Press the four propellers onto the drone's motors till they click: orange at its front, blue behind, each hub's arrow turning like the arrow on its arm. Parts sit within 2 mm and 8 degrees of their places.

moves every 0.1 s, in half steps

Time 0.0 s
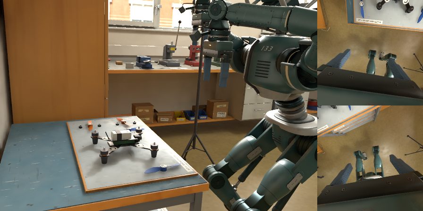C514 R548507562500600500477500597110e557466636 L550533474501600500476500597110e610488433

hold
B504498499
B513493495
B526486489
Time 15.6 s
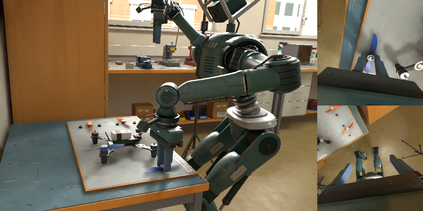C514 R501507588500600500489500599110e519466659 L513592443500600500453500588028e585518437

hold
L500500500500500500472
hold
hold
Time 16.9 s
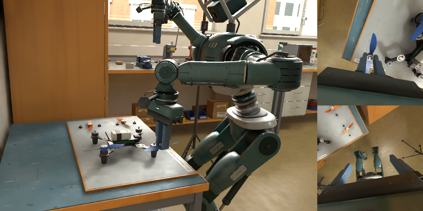C514 R501507588500600500489500599110e519466659 L511576445500600500444500583019e585517437

Re500502500 L438470545500474500500e432466501
L422488559502474500500
L414496564500476500500
L415502566502478500500
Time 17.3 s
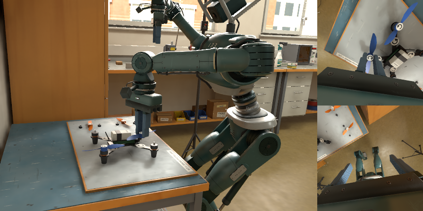C514 R501507588500600500489500599110e519466659 L494572458501600500428501569019e568509439

L415500566502476502500
L415500566500476502500
L415502566500476502500
L415500566500476502500
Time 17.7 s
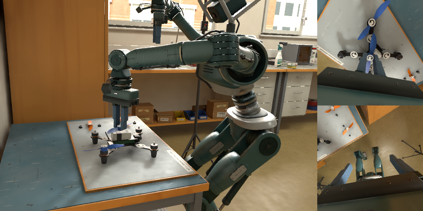C514 R501507588500600500489500599110e519466659 L475572472500600500416500555019e547505447

L417500565500476502500e412488558
L416500563500476502500
L426506556500476502500
L441516547502478500500
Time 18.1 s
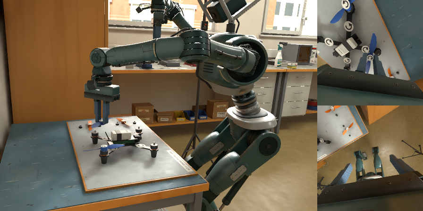C514 R501507588500600500489500599110e519466659 L460572483500600500409500541019e529504460

L459522531502480500500
L476524517500484502500
L488518505
hold
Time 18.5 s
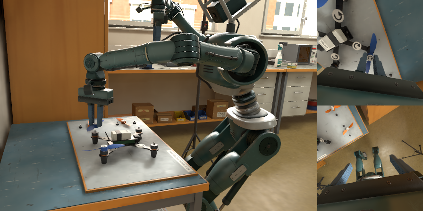C514 R501507588500600500489500599110e519466659 L453577488500600500405500530019e523507466

L502502500500500500500
L502500500
hold
hold
L498504496
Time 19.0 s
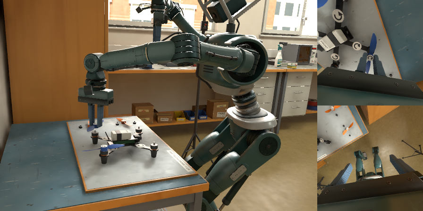C514 R501507588500600500489500599110e519466659 L454577488500600500405500530019e523507466

L497506492
L499506494
hold
L500502500
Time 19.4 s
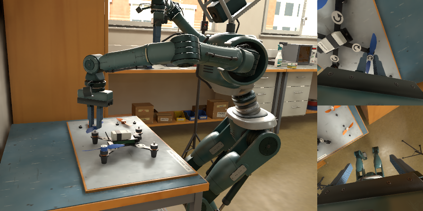C514 R501507588500600500489500599110e519466659 L453578487500600500405500530019e523507466

hold
hold
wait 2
L498502500
L498504500
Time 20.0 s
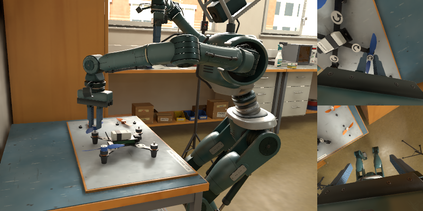C514 R501507588500600500489500599110e519466659 L453579487500600500405500530019e523508466

L498506500
L500508500
L500512500
L500518500
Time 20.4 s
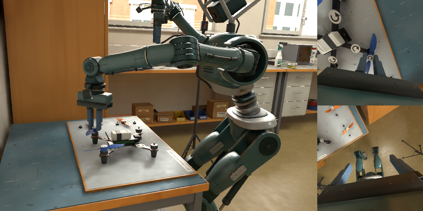C514 R501507588500600500489500599110e519466659 L453581487500600500405500530019e523508466

L500522500
L500524500
L500530500
L500532500
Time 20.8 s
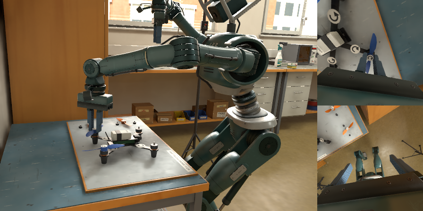C514 R502507588499600499489500599110e519466659 L453581487499600500405499530019e523509466

L500532500
L500534500
L500532500
L500518500
L500502500
L500498500
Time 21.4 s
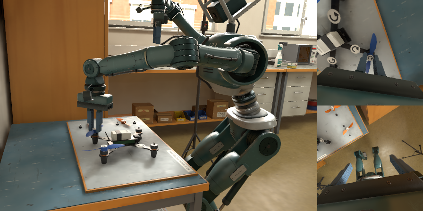C514 R501507588500600500489500599110e519467660 L453581487500600500405500530019e523509466

hold
hold
L500496500
hold
hold
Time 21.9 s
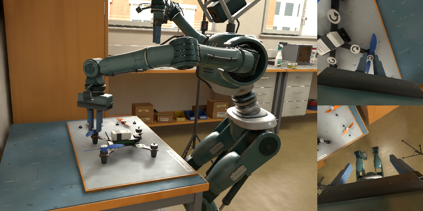C514 R501507588500600500489500599110e519466659 L453581487499600500405499530019e523509466

hold
L500496500
hold
hold
L500496500
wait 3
L500500502
L500504502500500498510
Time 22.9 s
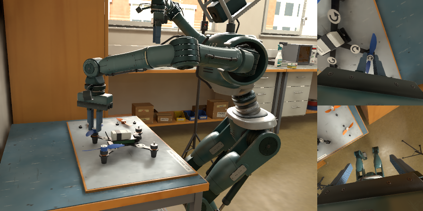C514 R501507588500600500489500599110e519466659 L453581487499600501405499530019e523509466

L500504500500500498509
hold
hold
hold
hold
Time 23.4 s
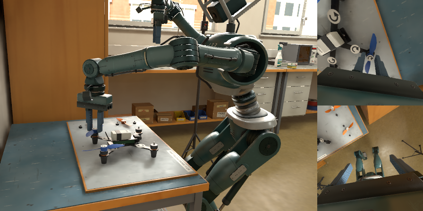C514 R501507588500600500489500599110e519466659 L453581487500600500405500530028e523509466

L500486500
L500470504500496500500
L496458515500488500500
L489460531500480500500e486474522
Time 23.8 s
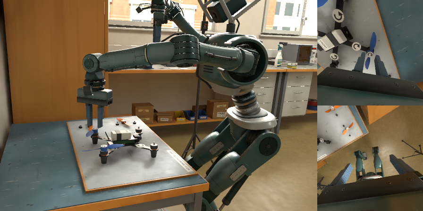C514 R501507588500600500489500599110e519466659 L453576488500600500403500526028e523507466

L480474558500476500500
L473494583500474500500
L468514596500474500500
L468524598500474500500
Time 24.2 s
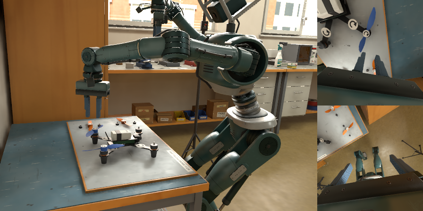C514 R501507588500600500489500599110e519466659 L447574504500600500400500507028e516505477

L468534596500474500500
L470538592500474500500
L475538581500476502500
L479534569500476502500
